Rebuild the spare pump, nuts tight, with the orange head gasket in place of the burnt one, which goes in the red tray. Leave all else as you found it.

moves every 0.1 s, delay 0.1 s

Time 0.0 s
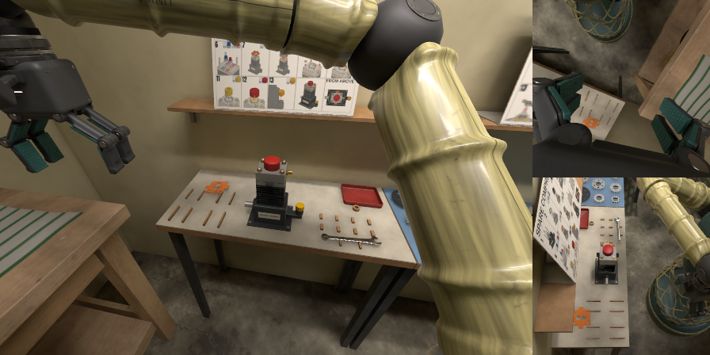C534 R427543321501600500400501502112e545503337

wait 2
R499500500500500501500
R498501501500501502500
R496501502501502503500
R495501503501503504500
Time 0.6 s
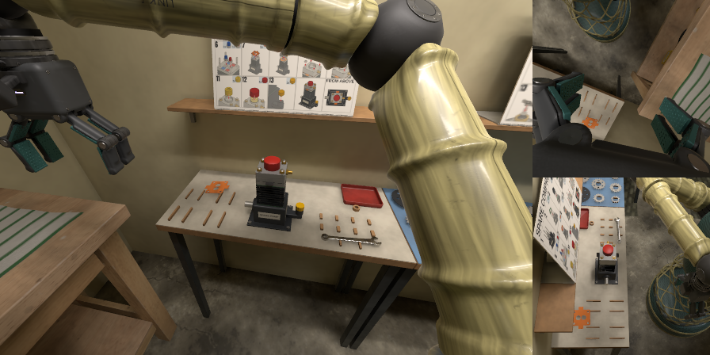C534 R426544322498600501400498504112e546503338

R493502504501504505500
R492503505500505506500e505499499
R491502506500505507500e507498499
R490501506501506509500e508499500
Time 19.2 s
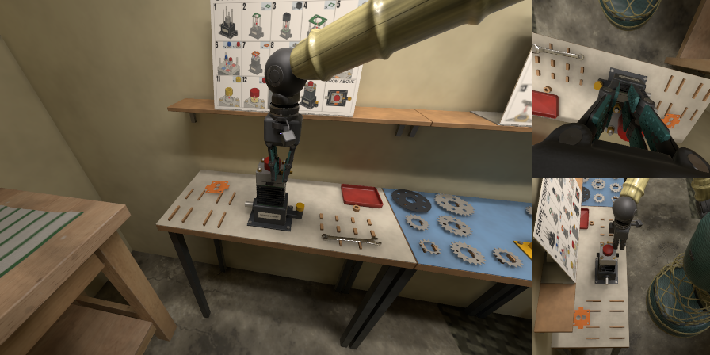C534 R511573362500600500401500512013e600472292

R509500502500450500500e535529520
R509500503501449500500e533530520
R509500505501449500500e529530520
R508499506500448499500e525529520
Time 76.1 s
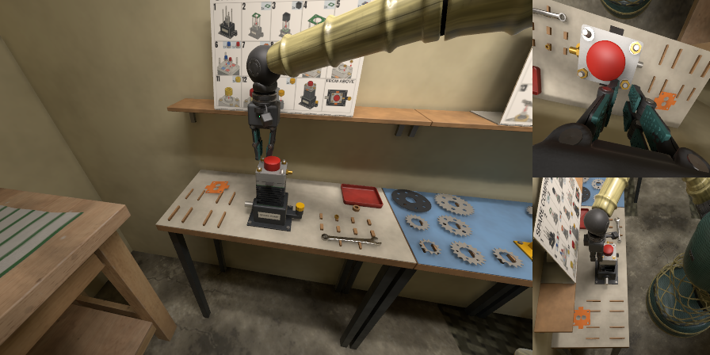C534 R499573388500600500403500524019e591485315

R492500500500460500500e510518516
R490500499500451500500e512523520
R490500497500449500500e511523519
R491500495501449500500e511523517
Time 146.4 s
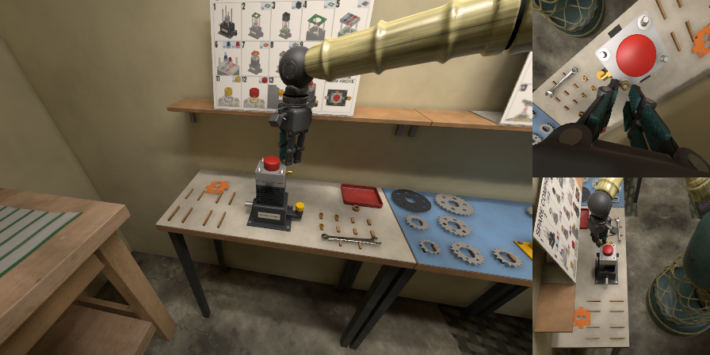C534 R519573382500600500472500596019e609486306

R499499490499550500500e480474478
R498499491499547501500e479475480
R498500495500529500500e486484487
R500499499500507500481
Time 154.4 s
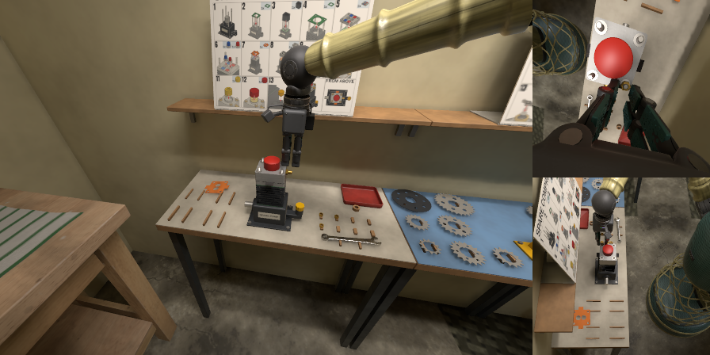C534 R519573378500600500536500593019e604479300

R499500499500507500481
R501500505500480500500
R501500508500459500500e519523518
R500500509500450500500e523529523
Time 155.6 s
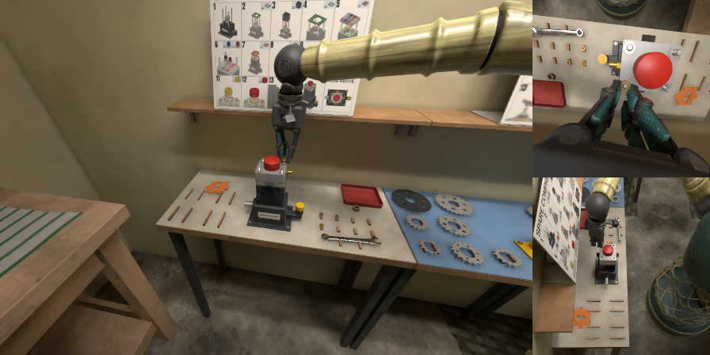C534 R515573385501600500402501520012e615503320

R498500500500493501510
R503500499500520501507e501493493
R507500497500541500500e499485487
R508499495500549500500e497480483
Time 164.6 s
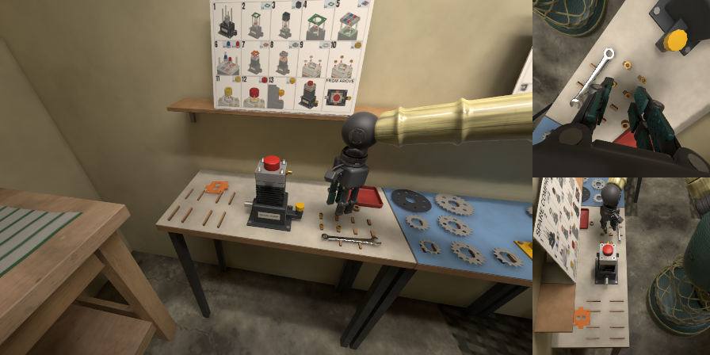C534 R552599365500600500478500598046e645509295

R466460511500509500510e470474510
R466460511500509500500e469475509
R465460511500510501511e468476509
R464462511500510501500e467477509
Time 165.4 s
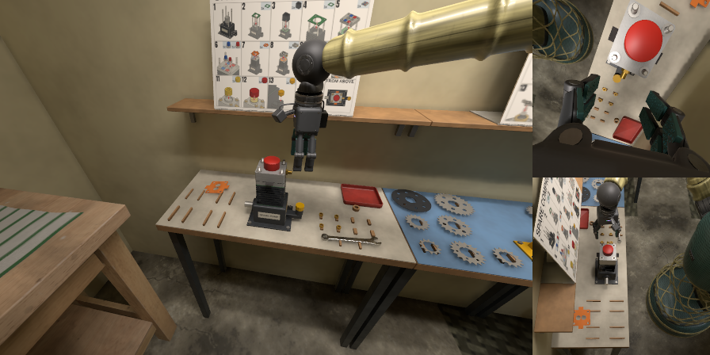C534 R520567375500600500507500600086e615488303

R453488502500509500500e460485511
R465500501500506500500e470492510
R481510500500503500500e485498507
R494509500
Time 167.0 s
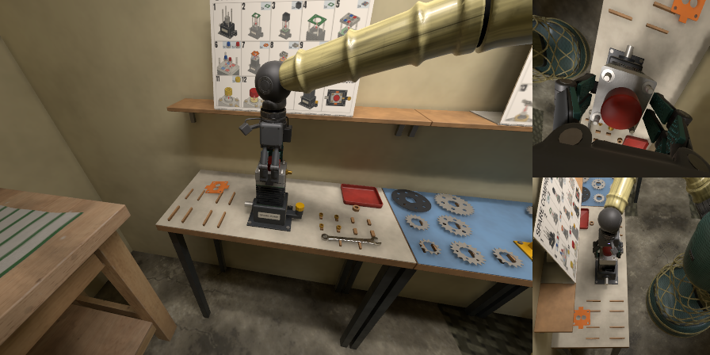C534 R505580375500600500517500599088e601487312

hold
R500499499500500501460
R500500500500500501460
R500500500500500500460
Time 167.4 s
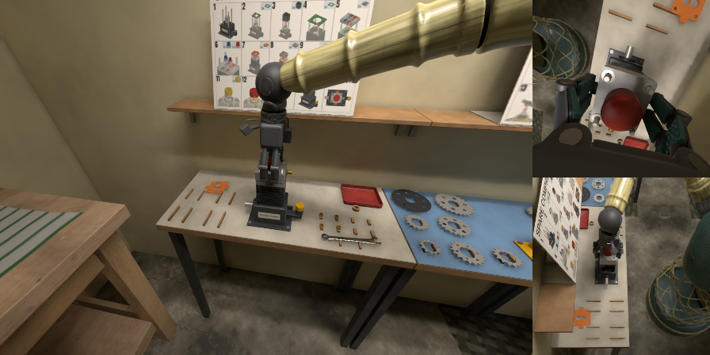C534 R505580375499600500517500599072e602487312

R500500500500500499460
R499499500500500500490
R499496500500500500490
R499492500500500500490
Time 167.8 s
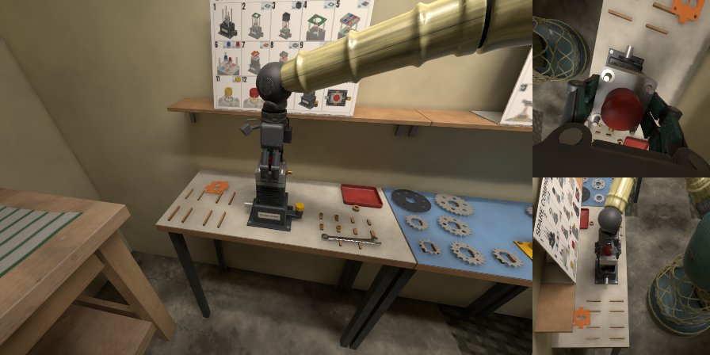C534 R505580375499600500517500598072e602487312

R499488499
R500485499e501497496
R500484500e502498496
R500485500e501498496
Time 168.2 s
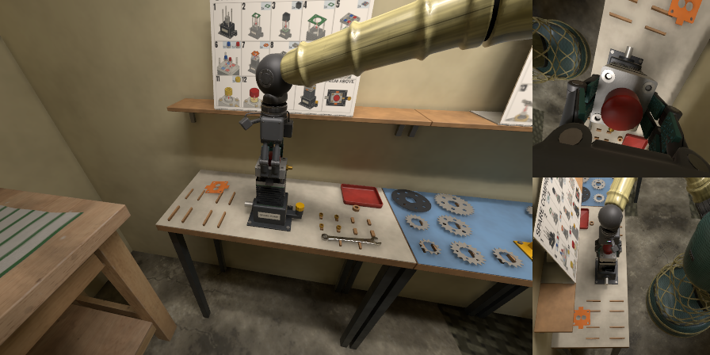C534 R505575375499600500517500598072e602486310

R499489500e500498498
Re499499499
hold
hold
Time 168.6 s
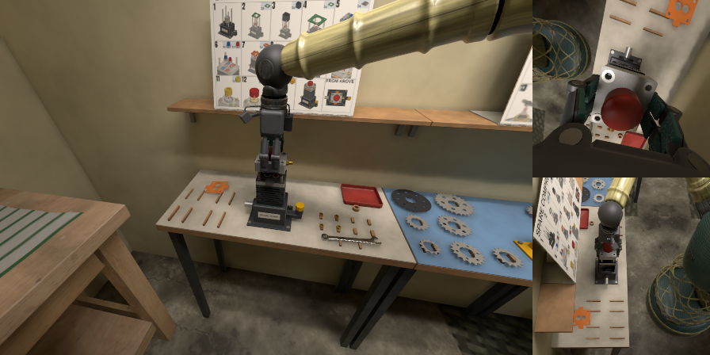C534 R505572375500600500517500598072e602485309

hold
hold
R499498499
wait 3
R499489500
R497481499
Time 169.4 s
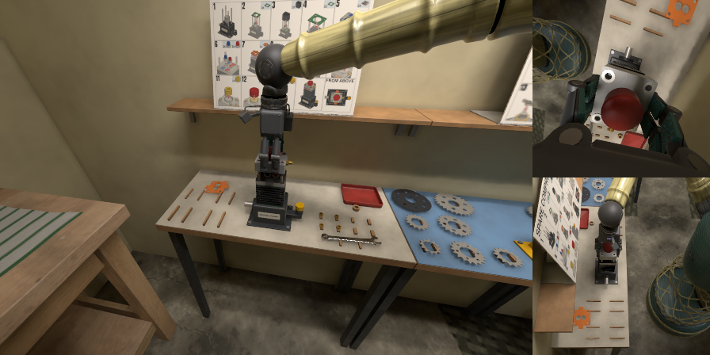C534 R505572375500600500517500598072e602484309

R487481499e491495500
R477486500e483496506
R471492501e477496508
R469493501e474496508
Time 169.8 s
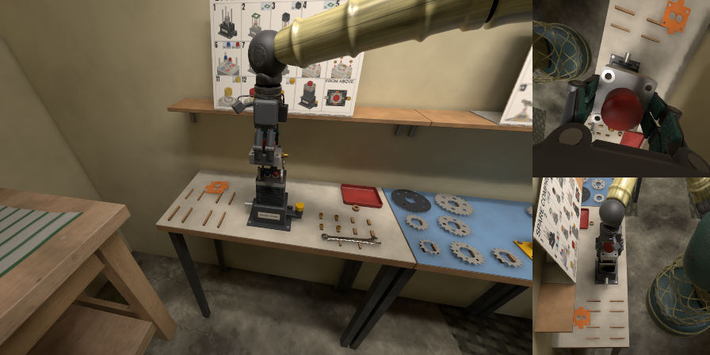C534 R498565375500600500517500598072e595483310

R469495500e471493504
R469497500e464486497
R469502499
R470506499
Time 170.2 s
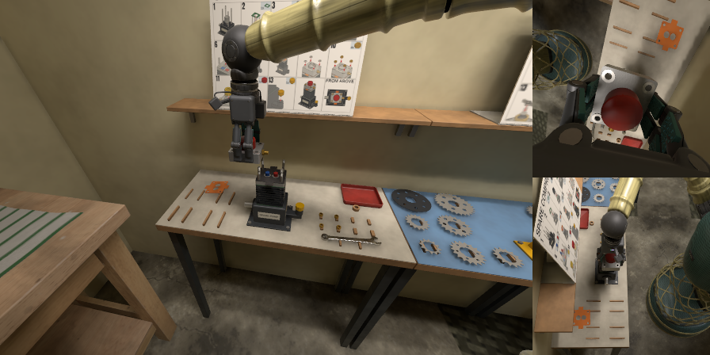C534 R485564376500600500517500598072e581478311

R473513499e467493499
R476518499e468492497
R479520497e472495499
R482523497e471494497
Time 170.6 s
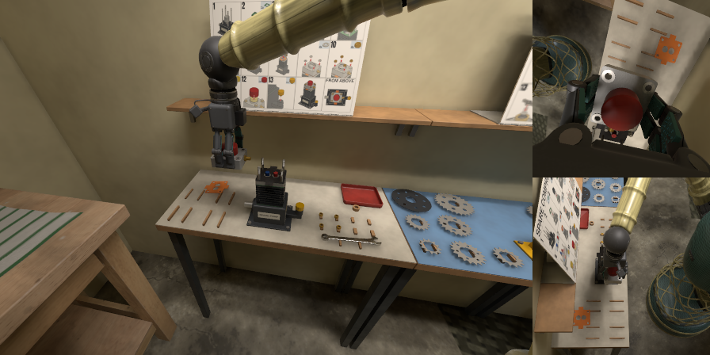C534 R473571375500600500517500598072e568476311

R485525497e474497499
R486525496e480501503
R488527497e475499499
R490528497e474499498
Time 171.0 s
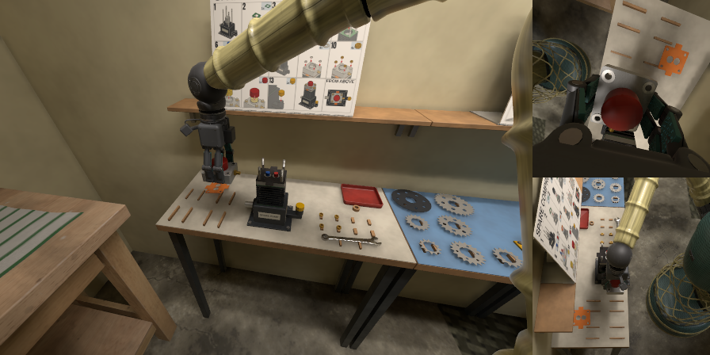C534 R467583374500600500517500598072e556476311

R490527496
R490527497e477502501
R491528498e472501499
R490528496
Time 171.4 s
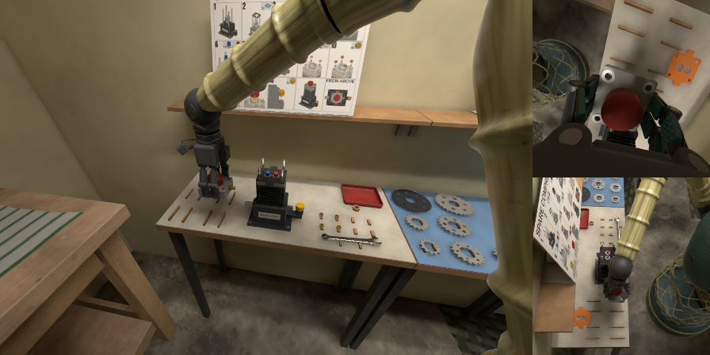C534 R462596372499600500517501598072e545477312

R490527496
R491527497
R492528497e486511510
R494528497e488512511
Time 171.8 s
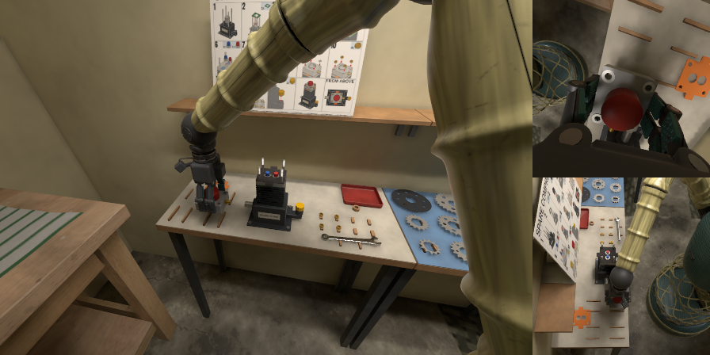C534 R458609371500600500517500598072e537481315

R497524499e490510509
R499519500e493508507
R500513499
R500507499
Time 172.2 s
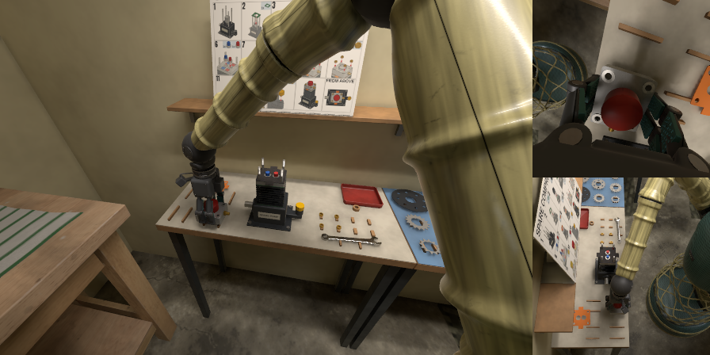C534 R457619371500600500517500599072e534484319

R500502500
R500502500500500500516
hold
hold
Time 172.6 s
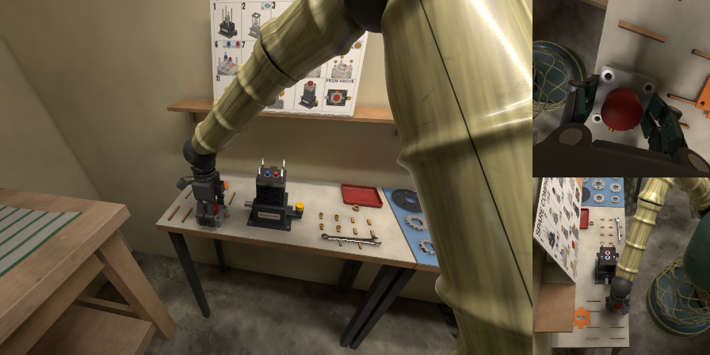C534 R457620371500600500517500598080e533484319

hold
hold
hold
R500489500
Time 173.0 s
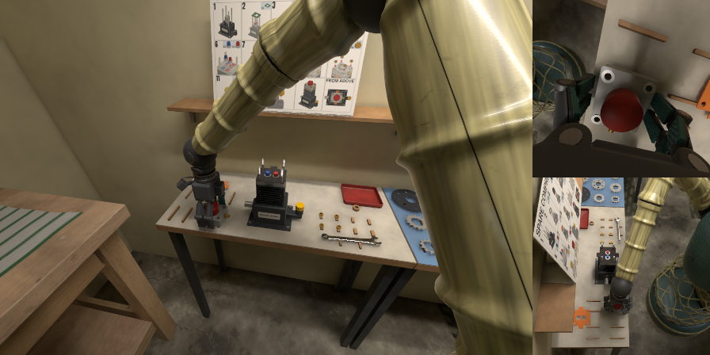C534 R457621371500600500517500598088e533484319

R502477500
R508464502500500500503e520486490
R515458504500500500506e528485489
R525458508
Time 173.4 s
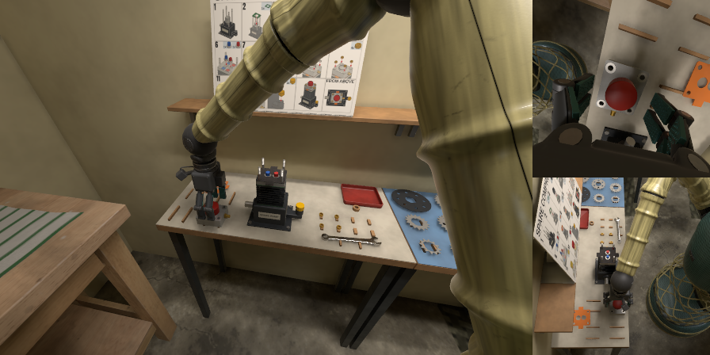C534 R460607372499600500517500598094e541479314

R531461509499500500504
R534462509e536488487
R535463509500500500505e536489486
R536464507e535489485
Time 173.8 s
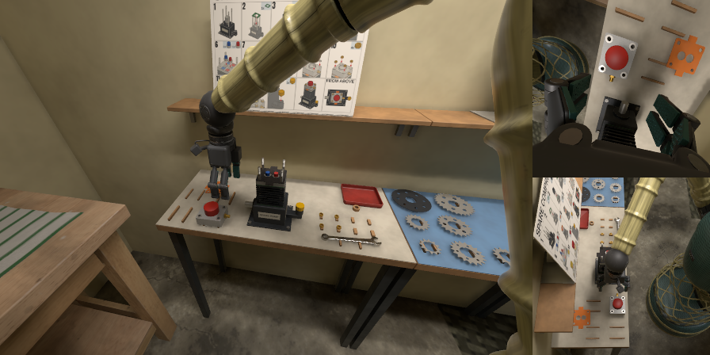C534 R475590376499600500517500598103e556473308

R538464504500500499504e534489483
R540466501e534490481
R541468499500500499505e534491479
R541470496e534492478
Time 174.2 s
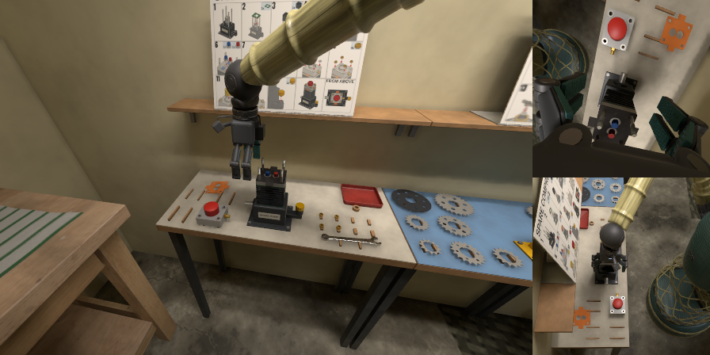C534 R492575377499600500517500598112e572469300

R539473495e532494479
R528487496e522497487
R516502498
R506506500
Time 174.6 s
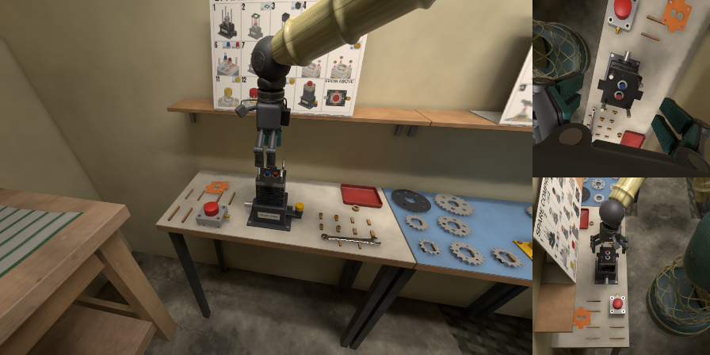C534 R504569375499600500517500598112e582467294

hold
hold
hold
hold
hold
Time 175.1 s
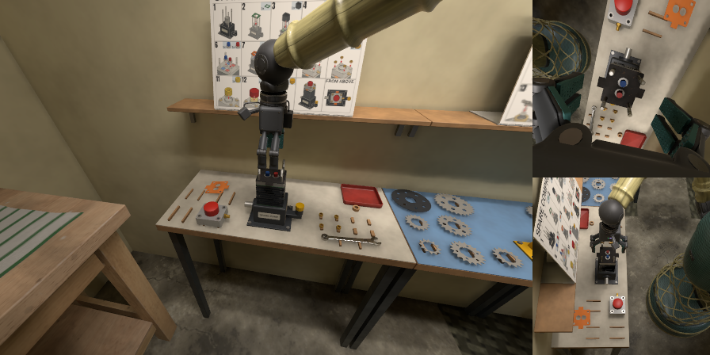C534 R505570375500600500517500598112e582467294

R501504500499500495500
R503509500498500489500
R502511500498500486500
R504512499498500485500e466498506
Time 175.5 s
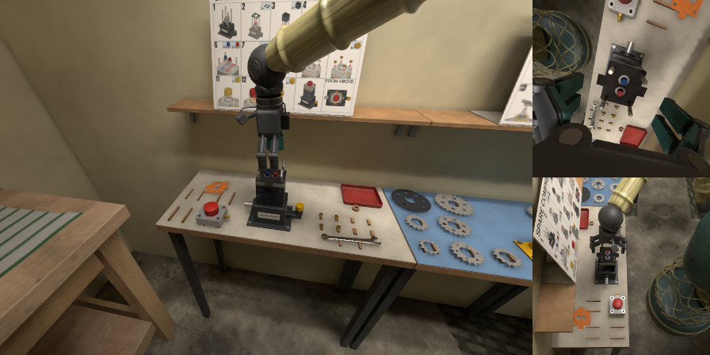C534 R506573375512599498517500598112e573466295

R505512498497500485500
R504512499497501485500
R503512500498501485500
R503513499498500486500
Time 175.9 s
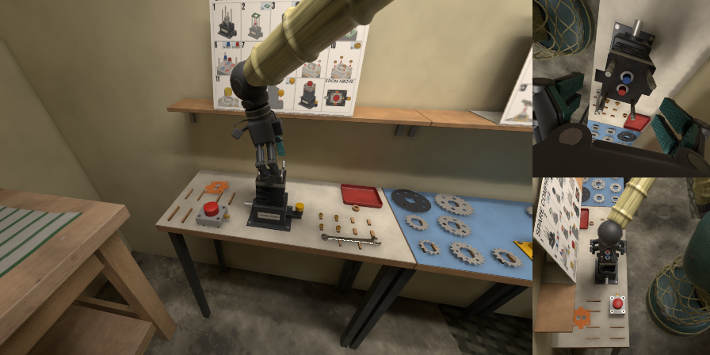C534 R508578375534594494518500598112e557466297

R503514499498499490500e476506508
R502514500499500494500e487506508
R501509500e494503505
Re498500501
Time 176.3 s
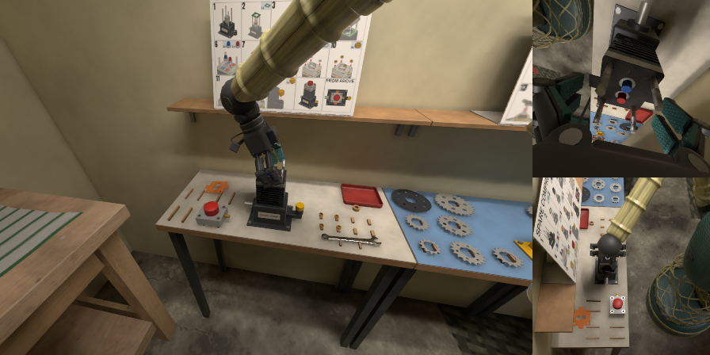C534 R509583374543590492518500598112e550468300

hold
R500500500500500500483
hold
hold
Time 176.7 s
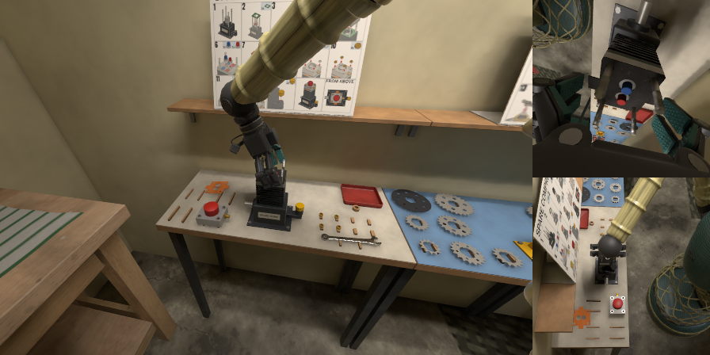C534 R509583375543590492518500598101e550468300

hold
hold
hold
R500494500
R500487500
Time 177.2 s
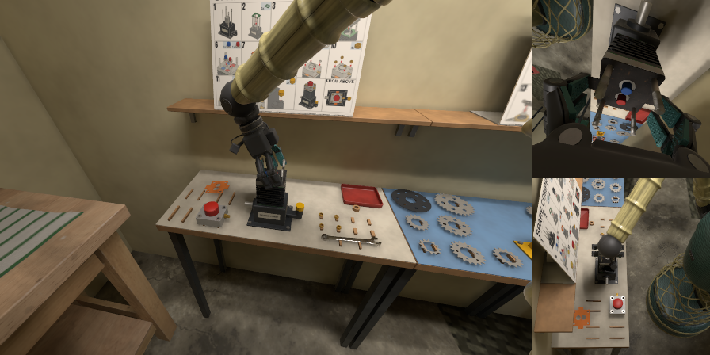C534 R509583375543590492518500598099e550468300

R500481499
R500478499
R500477500e507496492
R503477501500498500500
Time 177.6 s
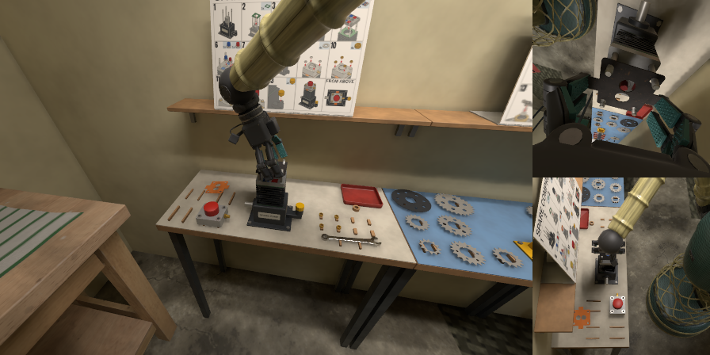C534 R509573375543590492518500598099e552466296

R519481504499492500500
R534486506498485500500e534496493
R545493508497481500500e545499495
R550499510497478500500e548502495
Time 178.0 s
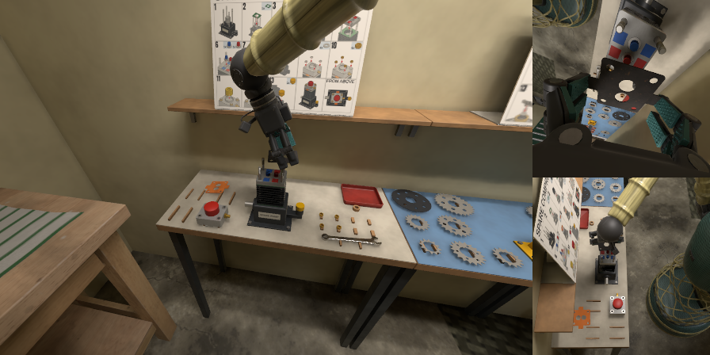C534 R522567377544590498498503600099e565464293

R548508511497477499500e546505497
R546515512498477498500e544508500
R544522513498477498500e542511503
R542526513498477499500e541513504
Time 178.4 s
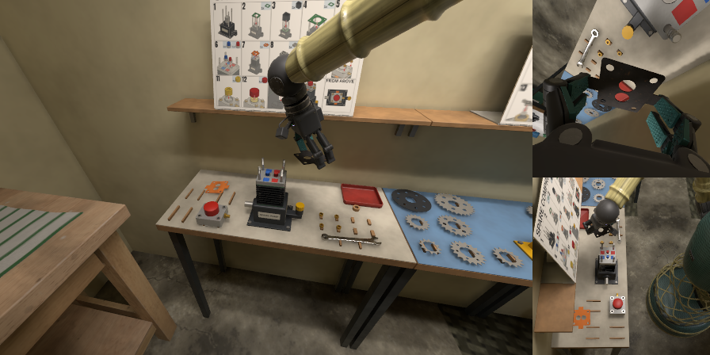C534 R542573382543590509464507593099e585468293

R540529513498478498500e539514505
R539530513498478498500
R538532513498478498500
R537533513498478498500e536519504
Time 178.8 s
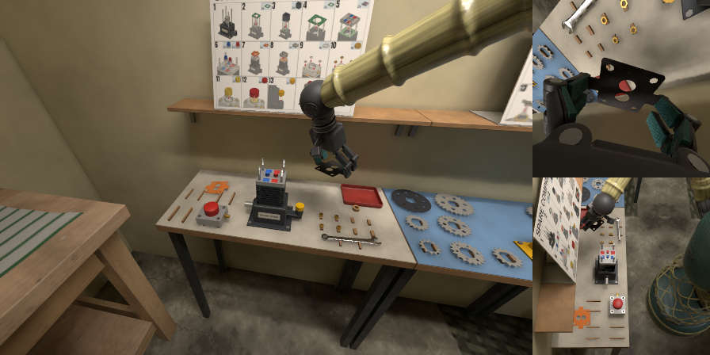C534 R559587388540589520436512576099e602475295

R537533513499478497500e536521504
R537532514499479497500e536521503
R537532514499479498500e535522502
R537531515499478498500e534523500
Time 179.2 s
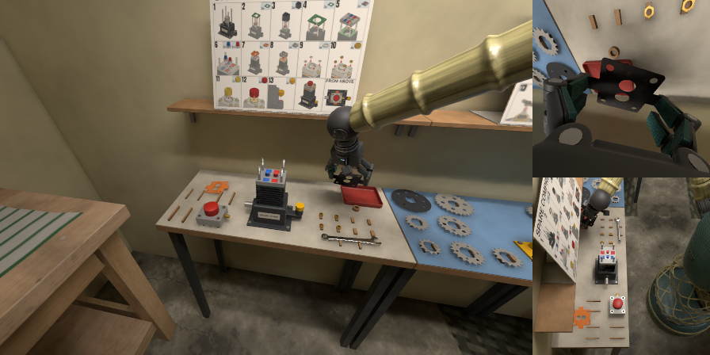C534 R576601394535589530415517551099e618484296

R537530516500478497500e534524499
R536527517500480497500e532524499
R528519515500484498500e524519499
R519511513501489498500e515513499
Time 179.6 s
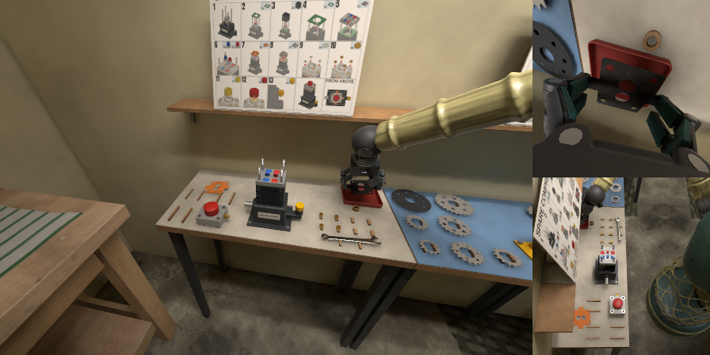C534 R590612400528589538405520523099e631494296

R510504507501494498500
hold
hold
R499499500
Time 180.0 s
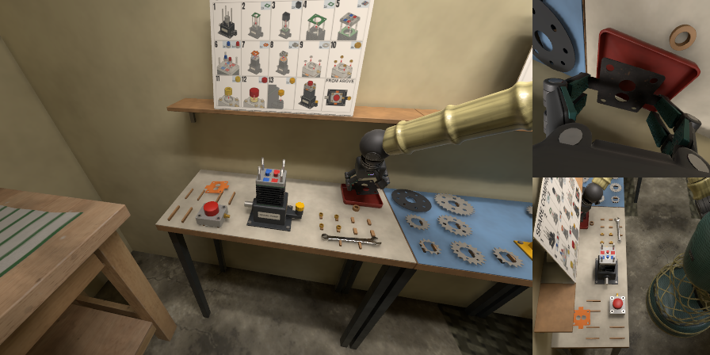C534 R593613402527588540404521518099e633495296

hold
hold
R500506500
R501512499
R501514499
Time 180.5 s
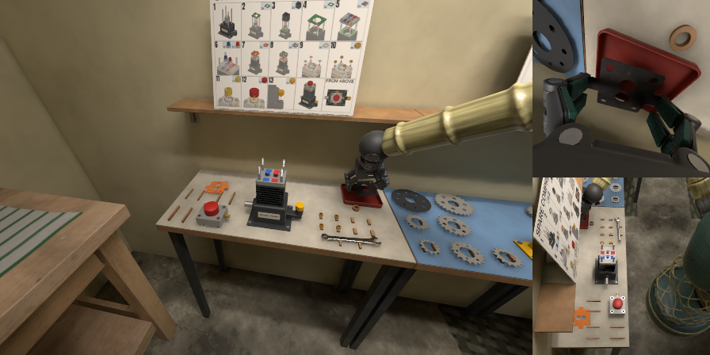C534 R593616402527588540404521518099e632496297

R500511500
R500506500
R500502500500499500510
R500499499500499501507
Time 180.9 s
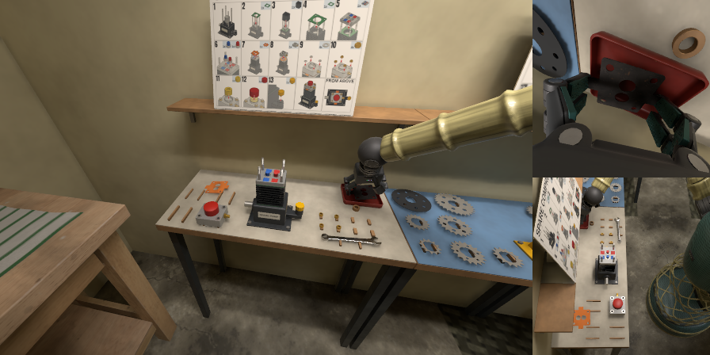C534 R593619402527588540404521518102e632497298

hold
R499500500
hold
hold
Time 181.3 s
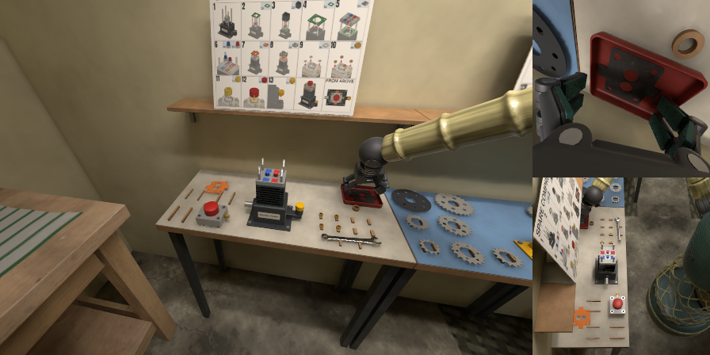C534 R593619402526588540404520517106e633497298

hold
R500489499500500500503e502498495
R497479498e502494490
R484472491e496488488
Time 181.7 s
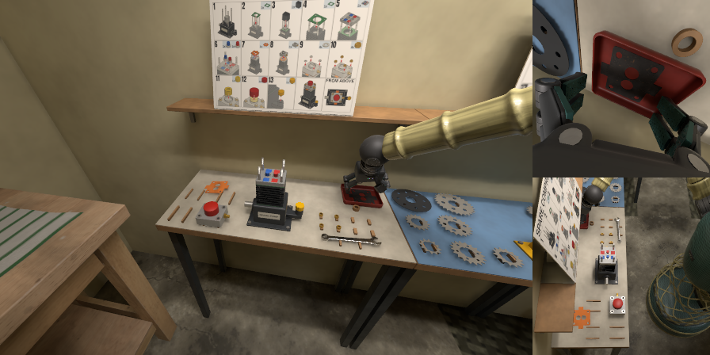C534 R593615402526588540404520518109e633496296

R471470484500500501500e491483488
R464468481499500501500e488481487
R462468480499500501500e487481488
R461468483499500502500e486482489
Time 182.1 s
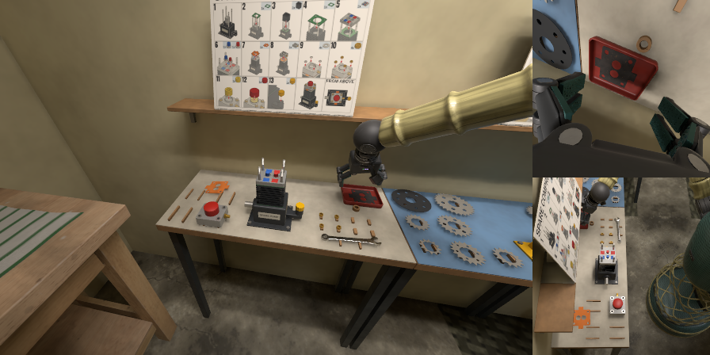C534 R579601394525588540403519517109e629488290

R460466486e485482491
R460464490499499502500e483484493
R461463493e482485494
R462462497499500502500e482486496
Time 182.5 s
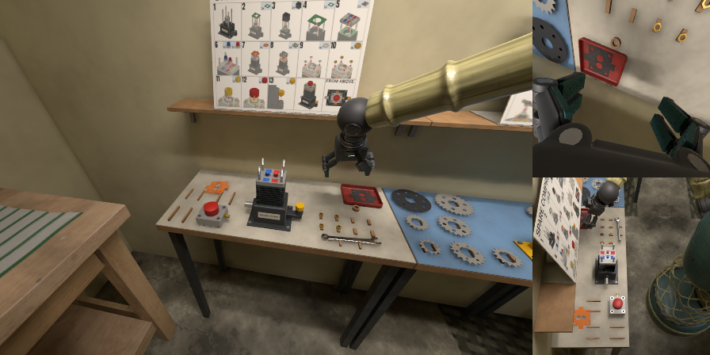C534 R562586390522589539403517517109e622481287

R461462499499500502500e481487499
R458467500499499502500e478488503
R455472502500499502503e475489507
R452480506500500502500e470491513
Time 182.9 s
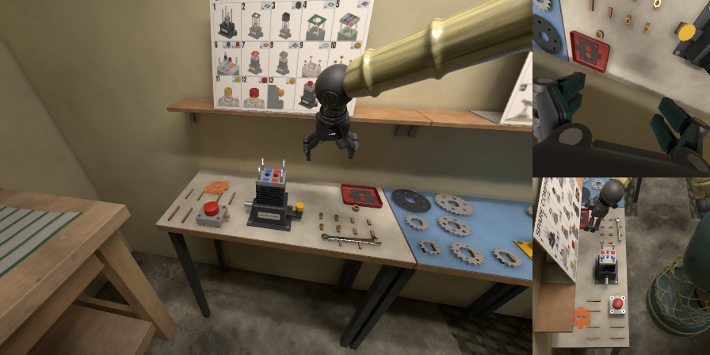C534 R544572390520590539402514516111e612475287

R450489508499500502500e466494518
R448499509499499502500e464496522
R447505510500499502500e463498523
R449511510500499503500e463501525
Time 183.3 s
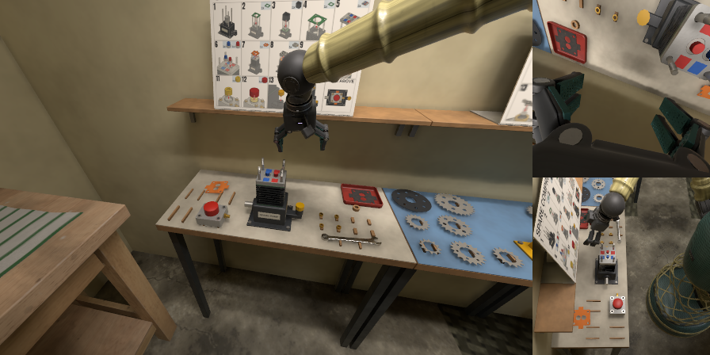C534 R522570393518591538402512516112e595473297

R450515511e463504525
R451518512500500502500e463506526
R452520512500500502500e463509526
R453522512500499502500e463510525
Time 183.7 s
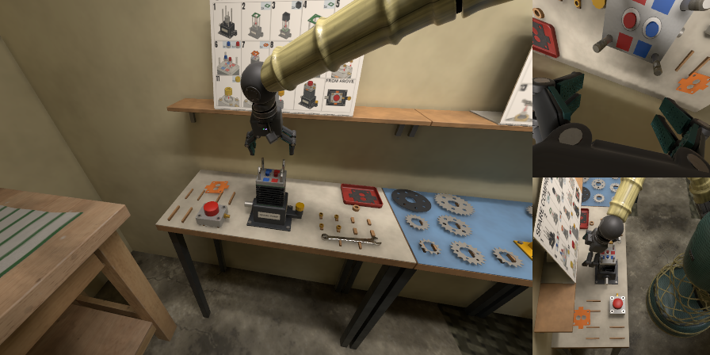C534 R501577398515592537402510516112e578476308

R454524512500499503500e463512524
R454524512e463514523
R454524512500499502500e463516523
R454525512500499502500e463517522
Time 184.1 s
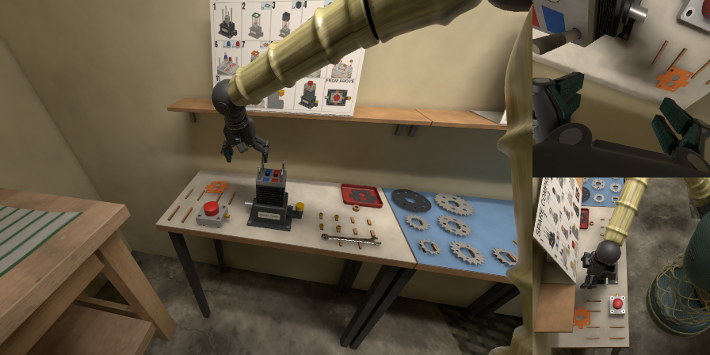C534 R480588404512592537401508515112e561482319

R455525512501499502500e463518521
R455526512501499502500e463521520
R455525512500499502500e463523518
R458525511500500502500e465523517
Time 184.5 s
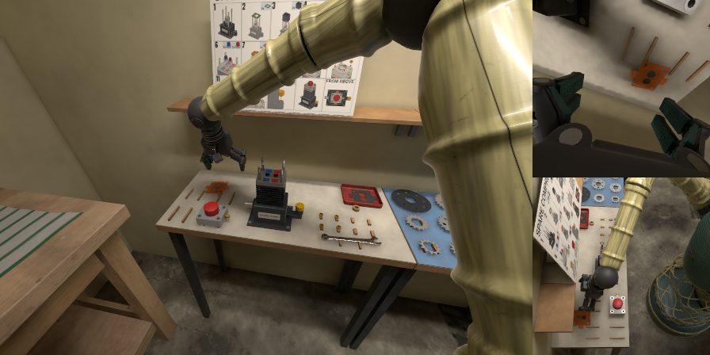C534 R461599409510593536401505514112e544491328

R463524510500500502500e469522515
R476523507e479517511
R490521503e489511506
R499512501
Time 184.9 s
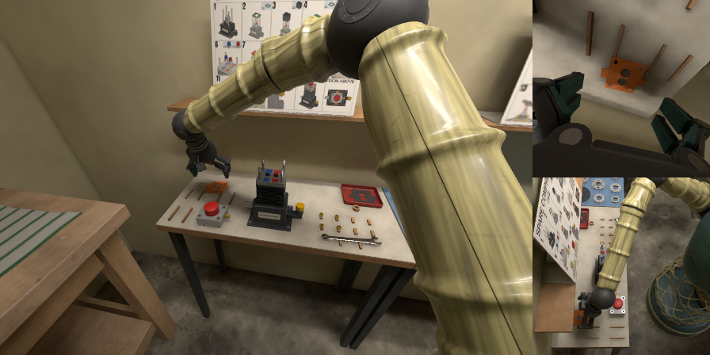C534 R449609411509593536401504514112e534499333

hold
hold
hold
hold
hold
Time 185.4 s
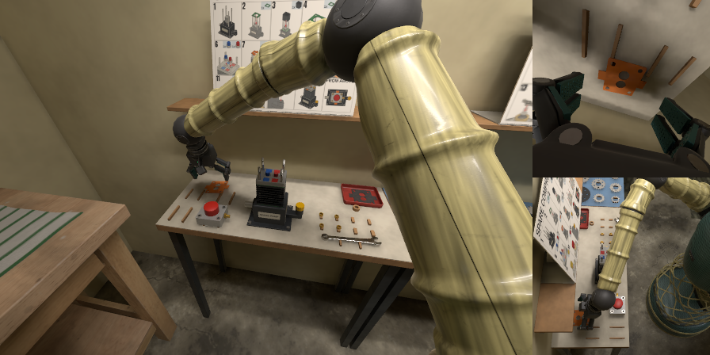C534 R450610412508593536401504514112e534499333

hold
R501500501
hold
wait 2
R501507503
